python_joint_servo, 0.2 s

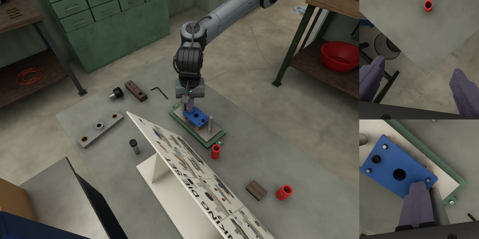R joints -24 -13 50 105 -45 -75 169, 160 -424 71, 0 0 -100, 9 -100 0, 0. L joints 94 11 -115 97 -58 -3 -107, 452 -10 308, 9 -13 -99, -97 20 -11, 94. Torso joints 672. Base. Camera 643 -398 627, -60 -9 -79, -8 100 -5
right.servo_j([-0.419, -0.222, 0.872, 1.828, -0.794, -1.310, 2.952])
right.gripper.move(0.000)
left.servo_j([1.645, 0.197, -2.001, 1.700, -1.008, -0.055, -1.861])
left.gripper.move(0.094)
torso.move(0.672)
base.move(0.000, 0.000, 0.000)

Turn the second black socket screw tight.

right.servo_j([-0.435, -0.203, 0.852, 1.818, -0.807, -1.293, 2.999])
left.servo_j([1.648, 0.199, -2.000, 1.702, -1.010, -0.053, -1.860])
torso.move(0.670)
